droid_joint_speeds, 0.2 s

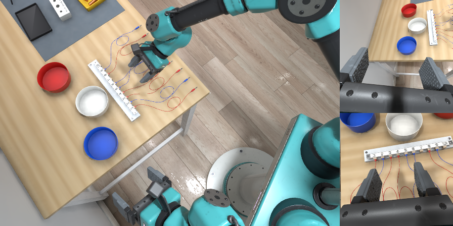R joints -8 48 85 49 28 75, 730 -50 121, 38 67 -64, 91 -41 10, 60. L joints -7 3 136 20 -24 116, 517 275 305, 90 -13 -42, -33 -85 -42, 94. Camera 448 235 927, 14 -24 -96, -87 -49 0

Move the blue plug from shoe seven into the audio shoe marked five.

done
